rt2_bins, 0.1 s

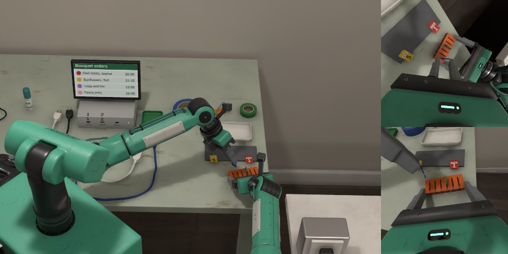R 794 34 20, 45 66 -60, 83 -56 0, 99. L 777 90 87, 24 -44 -87, -20 -90 40, 23. Camera -359 -728 1604, 53 47 -70, 67 -74 2

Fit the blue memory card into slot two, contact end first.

0 128 128 128 128 128 128 48 127 126 127 134 118 116 255
